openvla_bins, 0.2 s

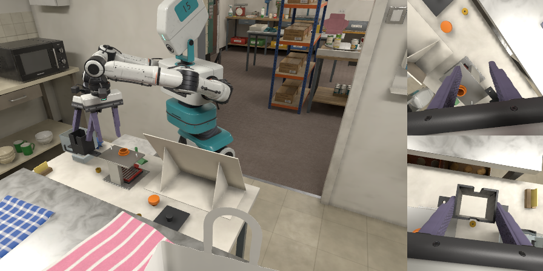R -528 3 1186, -20 98 9, -90 -22 39, 73. L -352 1 1019, 0 88 48, -83 26 -48, 56. Base. Camera 810, 0 -88 -48

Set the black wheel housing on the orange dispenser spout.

167 111 127 128 128 128 126 128 128 128 128 128 128 111 128 128 128
